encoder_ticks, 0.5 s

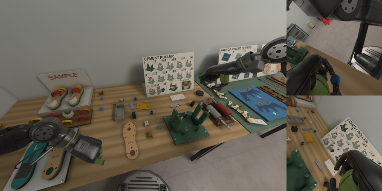R joints 84 71 -59 105 98 -78 -5, 458 -299 252, 0 -1 -100, 76 65 -1, 10, tips 17 29 106, 17 65 108, 7 44 74, -10 40 66, -21 39 60. L joints 102 88 -122 144 107 -55 -61, 199 207 61, 0 -1 -100, 26 97 -1, 11, tips 18 -28 107, 18 -64 108, 6 -45 63, -10 -43 56, -22 -42 51. Torso joints 370. Base. Head 1 44. Camera 103 2 542, 72 1 -70, 2 -100 0
2998,2854,1381,3247,3164,1155,1988,10,17,29,106,17,65,108,7,44,74,-10,40,66,-21,39,60,3210,3047,655,3683,3260,1421,1351,11,18,-28,107,18,-64,108,6,-45,63,-10,-43,56,-22,-42,51,370,0,0,2048,2059,2551

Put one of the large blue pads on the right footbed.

2999,2853,1381,3248,3163,1154,1989,11,17,29,106,18,65,107,7,44,74,-10,40,66,-21,39,60,3195,3320,757,3554,3361,1135,1043,0,17,-32,105,19,-58,106,6,-44,63,-10,-43,56,-21,-42,51,370,0,0,2048,2059,2551
